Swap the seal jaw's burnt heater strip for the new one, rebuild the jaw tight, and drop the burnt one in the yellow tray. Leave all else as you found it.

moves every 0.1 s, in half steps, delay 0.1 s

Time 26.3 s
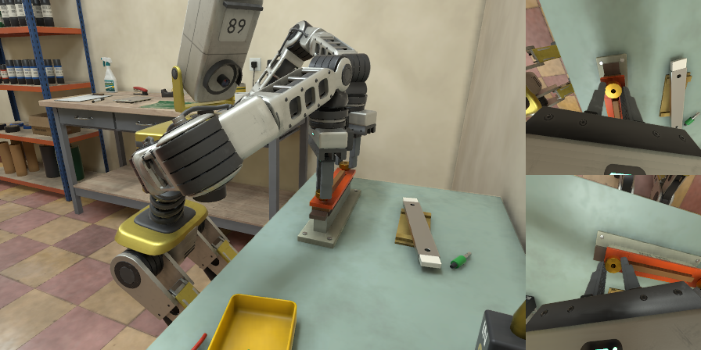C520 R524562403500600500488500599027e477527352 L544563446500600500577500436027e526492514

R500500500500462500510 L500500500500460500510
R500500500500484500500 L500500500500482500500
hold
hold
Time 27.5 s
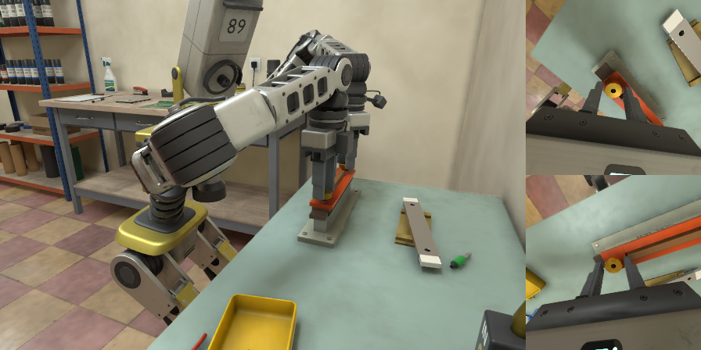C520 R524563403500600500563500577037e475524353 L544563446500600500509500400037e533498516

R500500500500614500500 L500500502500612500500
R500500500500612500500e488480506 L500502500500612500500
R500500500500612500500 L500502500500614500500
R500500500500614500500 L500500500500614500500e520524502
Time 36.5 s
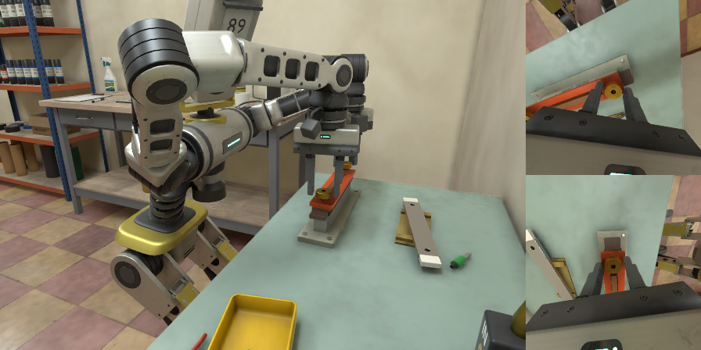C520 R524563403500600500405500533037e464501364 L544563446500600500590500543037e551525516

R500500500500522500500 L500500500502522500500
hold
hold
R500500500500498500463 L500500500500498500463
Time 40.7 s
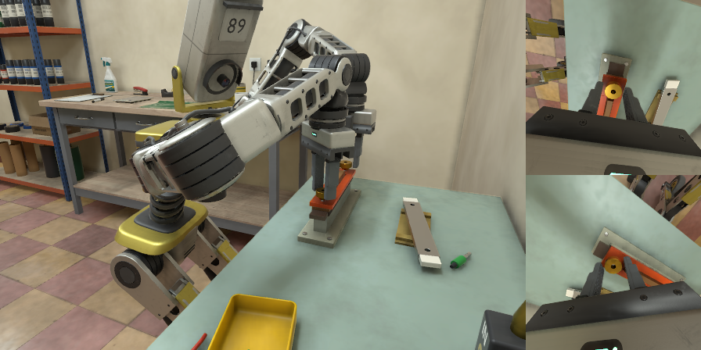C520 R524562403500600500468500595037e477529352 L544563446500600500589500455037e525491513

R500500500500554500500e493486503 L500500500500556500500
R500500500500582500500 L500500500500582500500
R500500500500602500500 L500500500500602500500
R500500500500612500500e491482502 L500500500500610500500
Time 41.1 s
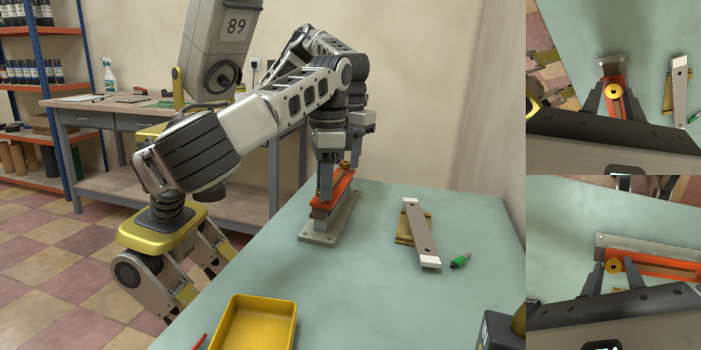C520 R524562403500600500513500599037e476527353 L544562446500600500560500420037e528494515

R500500500500614500500 L500502500500612500500
R500500500500614500500e489480504 L500502500500614500500
R500502500500612500500 L500502500500614500500
R500500500500612500500 L500500500500612500500
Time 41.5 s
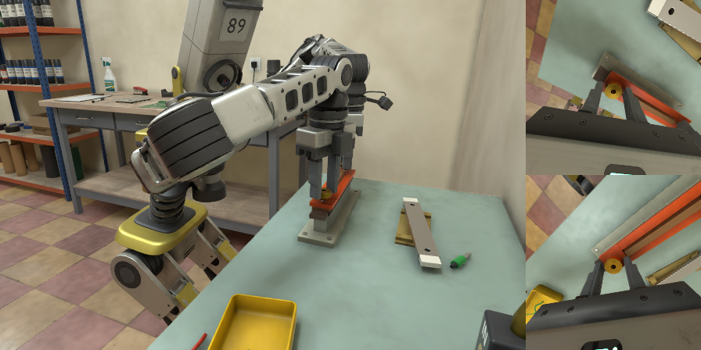C520 R524563403500600500582500557037e474523353 L544563446500600500480500402037e536501517

R500500500500614500500e488478506 L500500500500612500500e522526503
R500500500500614500500 L500500500500614500500
R500498500500614500500 L500500500500614500500
R500500500500612500500e488480506 L500500500500612500500
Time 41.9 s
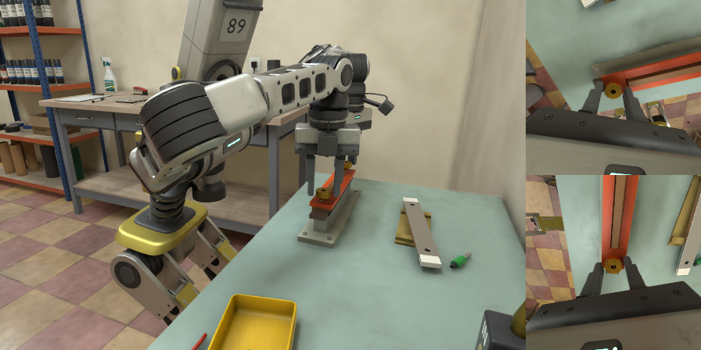C520 R524563403500600500597500477037e472519354 L544563446500600500414500449037e541507518

R500500500500612500500 L500500500500612500500
R500500502500614500500 L500500500500614500500e515524497
R500500500500614500500 L500502500500614500500
R500500500498614500500e487474511 L500500500500612500500
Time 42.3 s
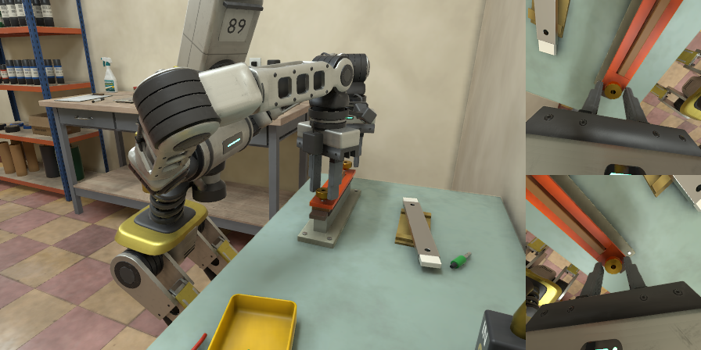C520 R524563403499600500548501412037e470514356 L544563446500600500404500529037e545513518

R500500500498612500500 L500500500500612500500
R500500500500612500500 L500500500500614500500
R500500500500614500500e487474513 L500502500500614500500e511522496
R500500500500614500500 L500502500500614500500
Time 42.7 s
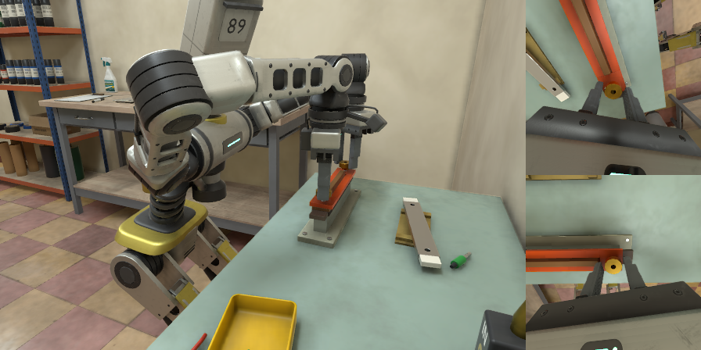C520 R524563403500600500468500405037e468510358 L544563446500600500457500590037e549519517

R500500500500610500500 L500500500500610498500
R500502500500594500500 L500500500500594498500
R500500500500574500500e490478516 L500500500500574500500
R500500502500550500500 L500500500500550500500
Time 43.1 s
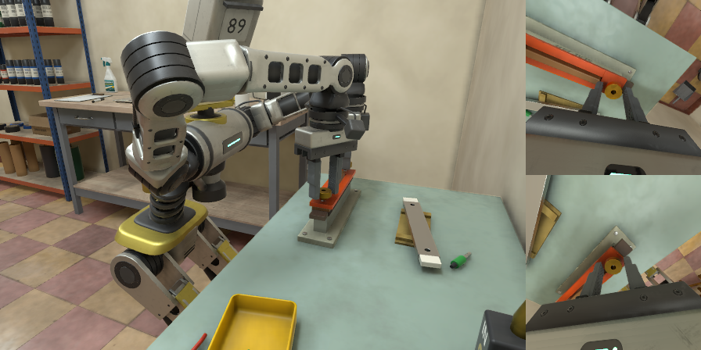C520 R524563403500600500412500452037e465505361 L544563446500600500529500596037e551524516

R500500500500532500500 L500500500500532500500
R500500500500516500500 L500500500502516500500
L500500500
L500500500500500500500
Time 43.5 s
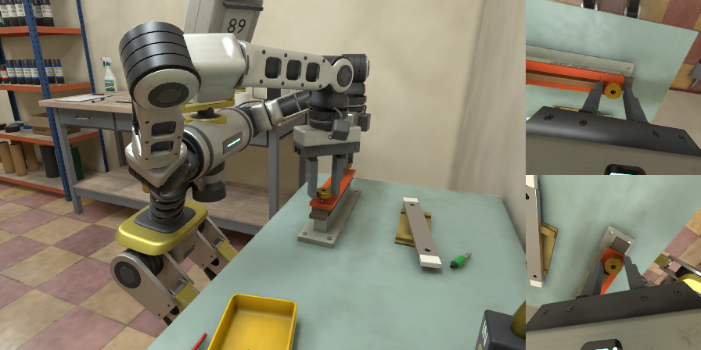C520 R524563403500600500404500472037e464502363 L544563446500600500548500587037e551525516

R500500500500500500463 L500500500500500500463
hold
hold
hold
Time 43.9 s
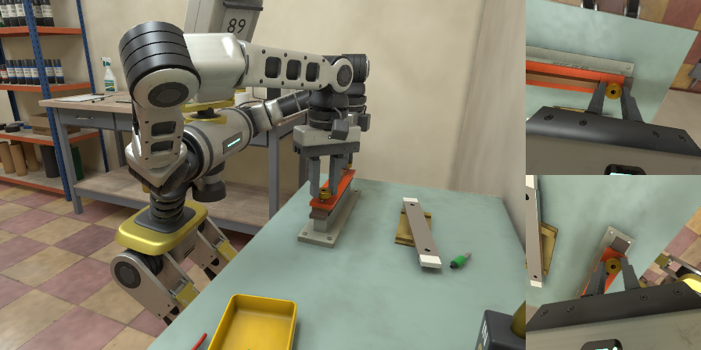C520 R524563403500600500404500472027e464502363 L544563446500600500549500587027e551525516

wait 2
R500500500500466500500 L500500500500466500500e495488503
R500500500500432500500 L500500500500432500500
R500500500500408500500 L500500500500408500500
R500500500500396500500 L500500500500396500500
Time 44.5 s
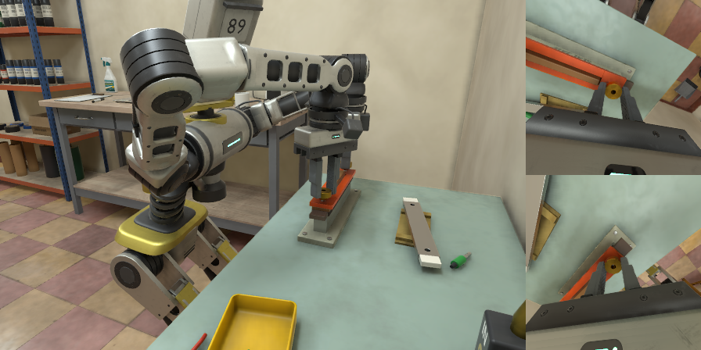C520 R524563403500600500418500443027e465504362 L544563446500600500518500598027e550523516

R500500500500390500500e511522486 L500500500500388500500e488474506
R500500500500388500500 L500500500500386500500
R500500500500386500500 L500500500500386500500
R500500500500386500500e511522488 L500500500500386500500
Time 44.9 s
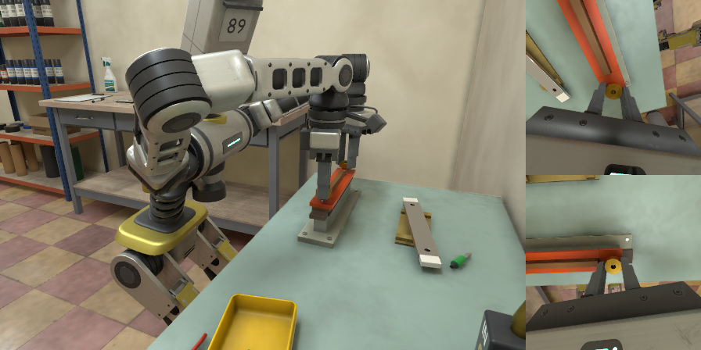C520 R524563403500600500485500401027e468509358 L544563446500600500441500580027e548518517

R500500500500386500500 L500500500500388500500
R500500500500386500500 L500500500500388500500e483470502
R500500500500386500500 L500500500500386500500
R500500500500388500500e510518494 L500500500500386500500
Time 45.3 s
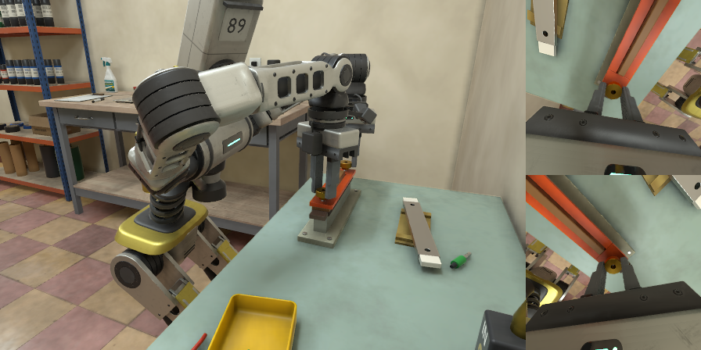C520 R524563403500600500555500417027e470514356 L544563446500600500402500521027e546513518

R500500500500388500500 L500500500500386500500
R500500500500386500500 L500500500500388500500
R500500500500386500500e510518494 L500500500500388500500e476468499
R500498500500386500500 L500498500500386500500
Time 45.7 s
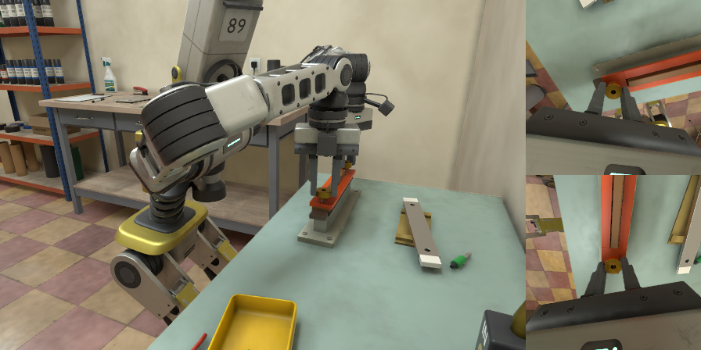C520 R524563403500600500600500496027e472519354 L544563446500600500425500433027e542508518

R500498500500386500500 L500498500500386500500
R500498500500390500500e509516498 L500498500500390500500
R500496500500402500500 L500496500500400500500
R500496500500418500500 L500496500500416500500
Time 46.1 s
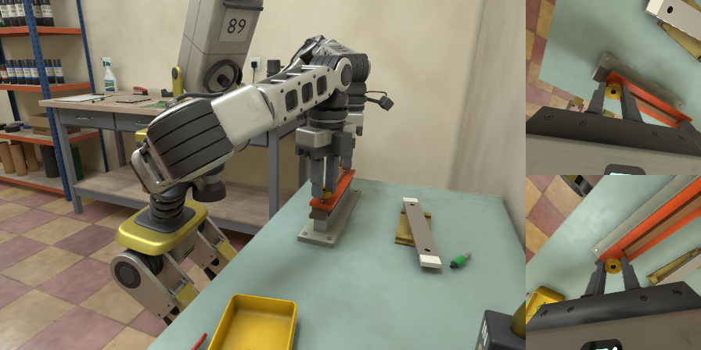C520 R524563403500600500578500563027e474523353 L544563446500600500488500401027e536501517

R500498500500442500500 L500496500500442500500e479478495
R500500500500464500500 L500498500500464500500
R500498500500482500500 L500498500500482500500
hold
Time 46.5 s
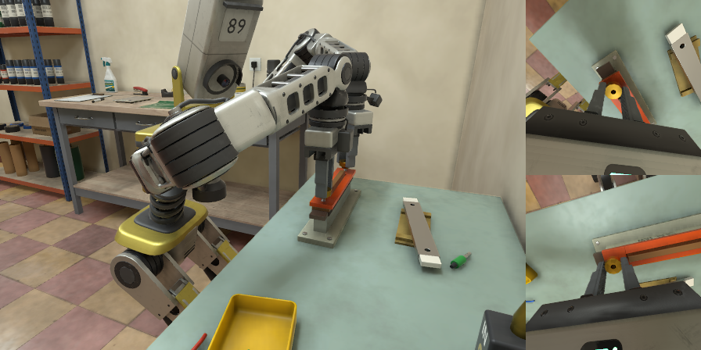C520 R524562403500600500541500591027e475525353 L544562446500600500536500407027e532497516

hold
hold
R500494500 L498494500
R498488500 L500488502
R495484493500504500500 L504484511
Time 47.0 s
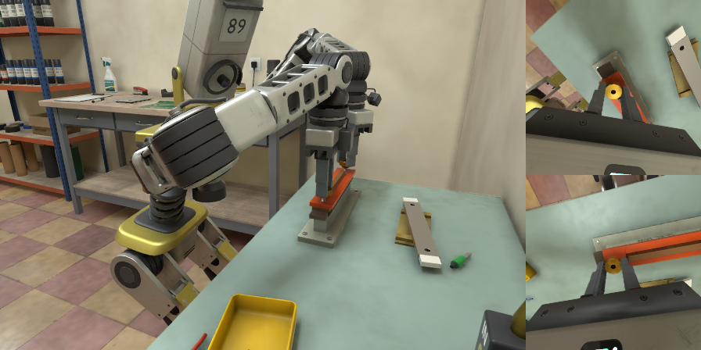C520 R524561403500600500540500592027e475525353 L544561446500600500537500407027e532497516

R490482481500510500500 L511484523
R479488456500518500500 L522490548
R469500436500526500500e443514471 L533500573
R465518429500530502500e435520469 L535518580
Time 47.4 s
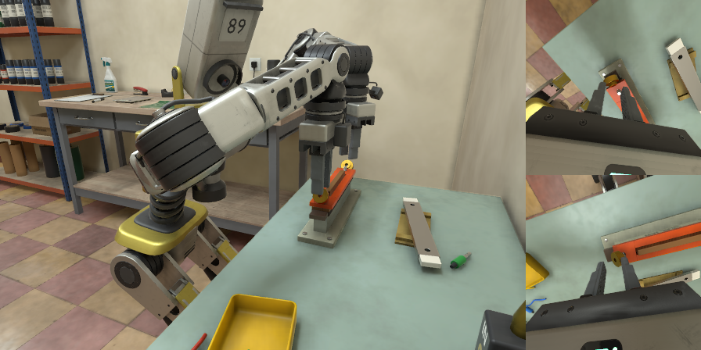C520 R521558396501600500548499587028e471525351 L548559453500600500537500407028e532497522

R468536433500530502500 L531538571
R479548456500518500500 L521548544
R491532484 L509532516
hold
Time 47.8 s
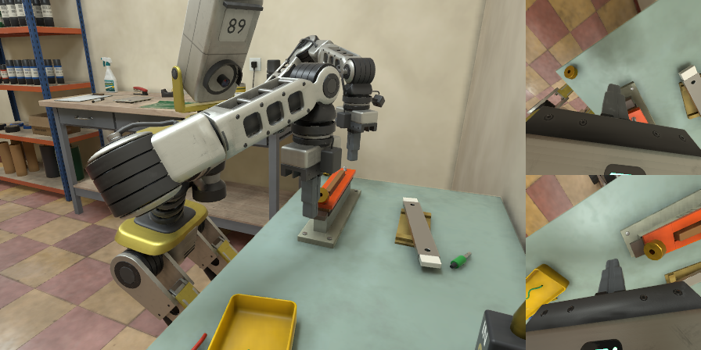C520 R515566385500600501562499578000e459531345 L553566465500600500537500407000e534501534

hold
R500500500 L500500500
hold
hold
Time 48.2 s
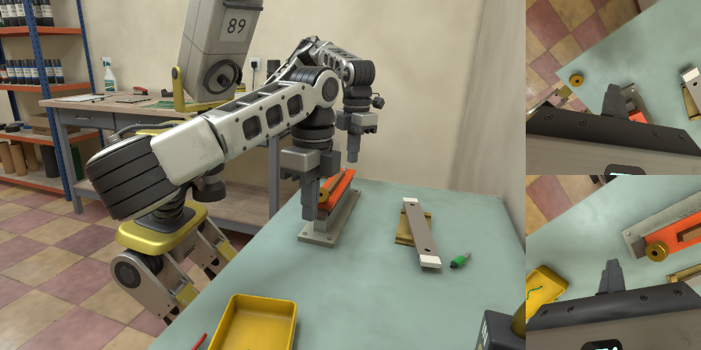C520 R515566385500600500562500578000e459532345 L554567466500600500537500407000e534501534

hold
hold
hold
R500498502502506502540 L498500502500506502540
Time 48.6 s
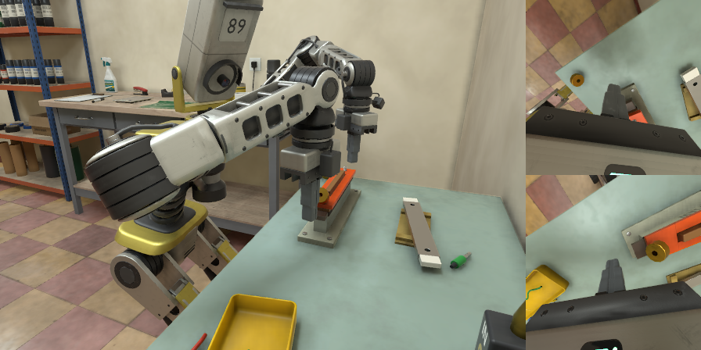C520 R515566385500600500562500578000e459532345 L553567466500600500537500407000e534501534

R502498502505510505540 L497502503500512502540
R503496505508518508540 L494504509499522504535
R503496507511526513516 L491506512498530508500
R502494509515532514500 L489506514498536510500
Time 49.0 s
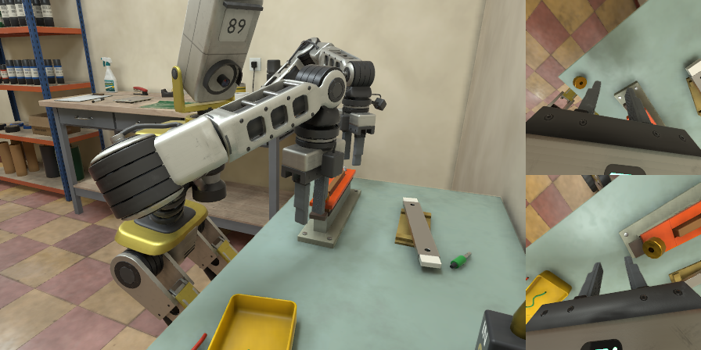C520 R516566386496600505570499572044e460531345 L552567467497600500525500403044e535502536

R502494509517532514500 L489508512498538508500
R502494509518534512500 L487508513498538508500
R502494509518534512500 L487506513500538508500
R502494509518532510500 L489506514502538509500
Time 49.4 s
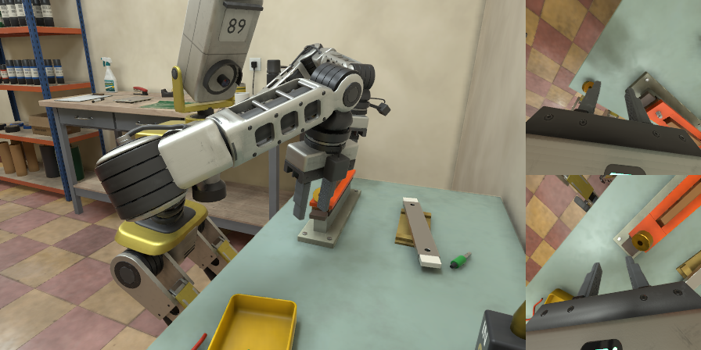C520 R516564388489598519585499552044e461532345 L550569470491600500498500400044e537506539

R504494509519532508500 L489506514502538509500
R504494509521532509500 L489508514502538509500
R502494509521532507500 L489508514502538509500
R502494509521534507500e477506495 L489508514502538509500e506506499
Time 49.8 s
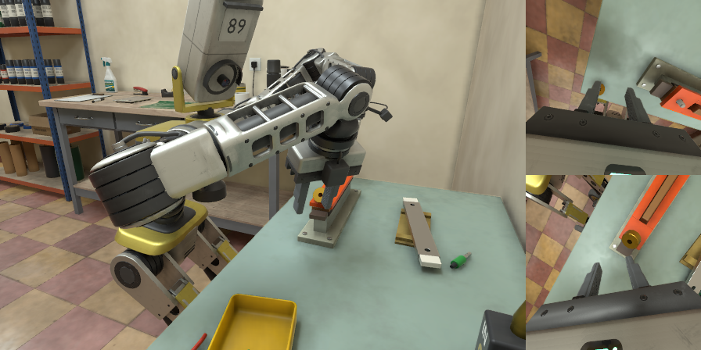C520 R517563389489593536595499530044e459534344 L548570473485599505469500405044e540510540

R504494509521534505500 L489506514502538509500
R504494509520532502500 L489506514505538507500
R504494509520532500500 L489508514505538507500
R504492509522532501500 L489506514506538508500
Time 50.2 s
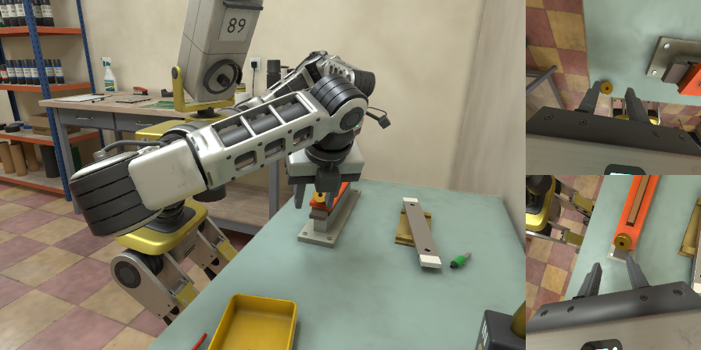C520 R518562391498586551600499506044e454536343 L545572476482598512444500417044e541511540

R504492509523532499500 L488506516507538506500
R505494507521532499500 L489508514507538506500
R503494507521534497500 L489506514505538505500
R504494509522534495500 L492506510505532505500
